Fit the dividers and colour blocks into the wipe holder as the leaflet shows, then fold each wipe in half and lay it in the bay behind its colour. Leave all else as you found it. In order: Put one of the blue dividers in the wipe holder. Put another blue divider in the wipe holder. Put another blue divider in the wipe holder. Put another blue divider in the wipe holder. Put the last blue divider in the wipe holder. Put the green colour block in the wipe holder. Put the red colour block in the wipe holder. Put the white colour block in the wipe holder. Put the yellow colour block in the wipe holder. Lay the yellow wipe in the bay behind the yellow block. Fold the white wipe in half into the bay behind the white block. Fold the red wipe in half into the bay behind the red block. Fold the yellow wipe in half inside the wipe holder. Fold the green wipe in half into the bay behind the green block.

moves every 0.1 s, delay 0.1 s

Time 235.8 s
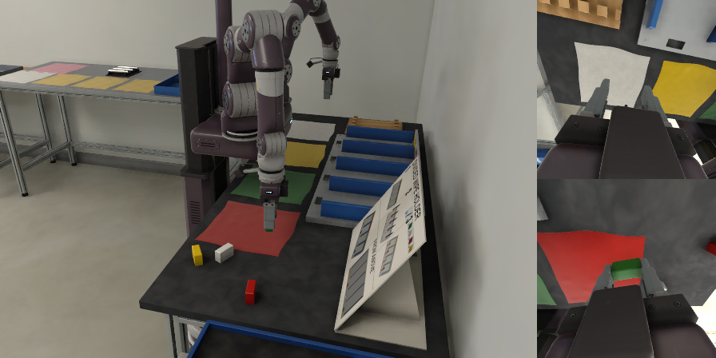C526 R505659515500600500491500400049e498534528 L565634739500600500475500403059e535528699

R527500541501503500500e522499529
R527499540500504500500e523498528
R528498539500504500500e526497526 Le501500501
R527499539500503500500
R519498527500502500500
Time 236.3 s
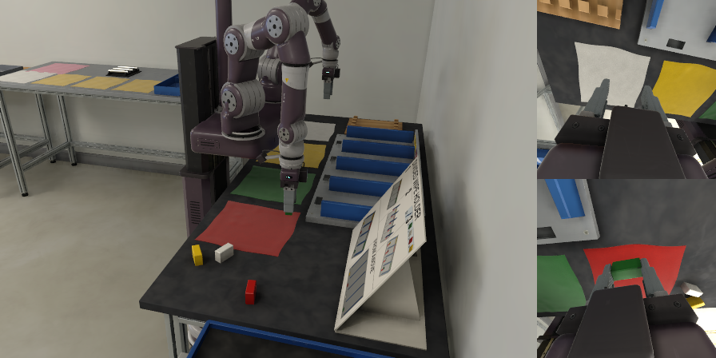C526 R520659538500600500485500401049e513533540 L565634739500600500475500403059e535528699

R510497511
hold
R500498498
hold
hold
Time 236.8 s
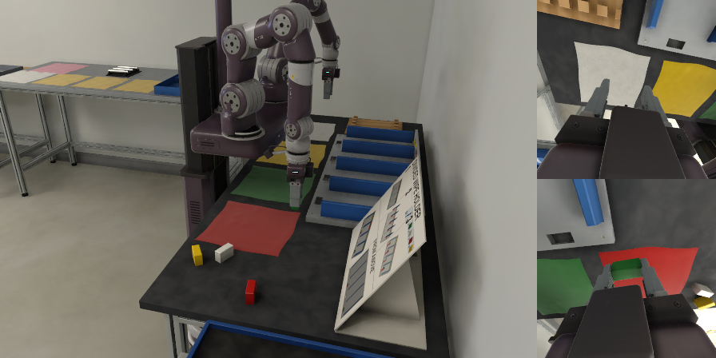C526 R523659543500600500484500401049e516532547 L565634739500600500475500403059e535528699

hold
hold
R507499496
R517497494
R527496497
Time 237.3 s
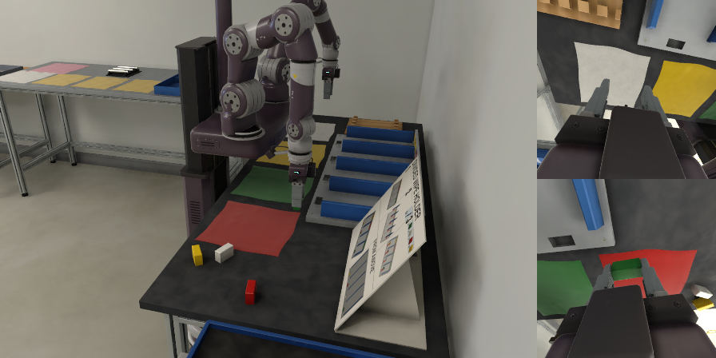C526 R526658542500600500484500401049e517532547 L565634739500600500475500403059e535528699

R532496504500501500500
R526496520500502500500
R517497534500503500500
R511497540500503500500e516498532 Le500501500
R511497541500503500500e512498534 Le500502500
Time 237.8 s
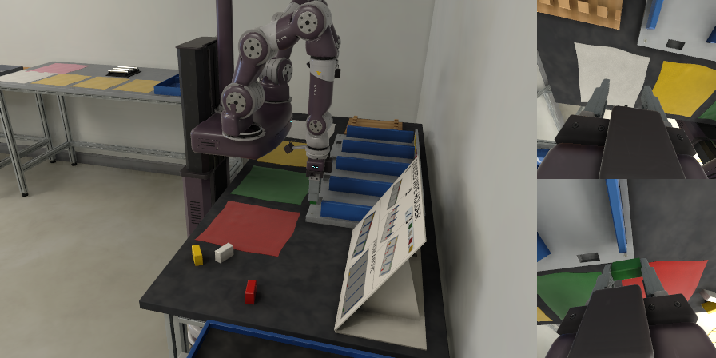C526 R538658552500600500481500402049e529531553 L565634739500600500475500403059e535528699

R512498541501503500500e506499536 Le500502500
R512500538501503500500
R509510528501502499500
R505520515
R502521506
